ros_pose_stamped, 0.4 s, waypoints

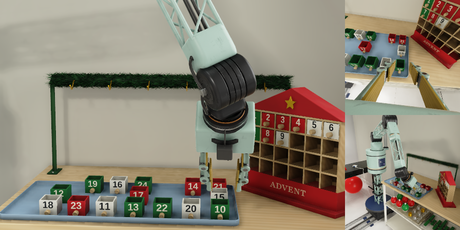R 869 -138 109, 4 67 -74, 100 -6 0, 54. Base. Camera 796 -1362 448, -4 99 -15, 100 4 1
pose: {position: {x: 0.8690, y: -0.1382, z: 0.1092}, orientation: {x: -0.679, y: -0.640, z: -0.262, w: 0.246}}
gripper: {position: 0.0542}
base: {forward: 0.0000, left: 0.0000, turn_left: 0.000}

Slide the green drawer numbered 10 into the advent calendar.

pose: {position: {x: 0.8616, y: -0.1505, z: 0.0851}, orientation: {x: -0.667, y: -0.652, z: -0.256, w: 0.252}}
base: {forward: 0.0000, left: -0.0002, turn_left: 0.000}
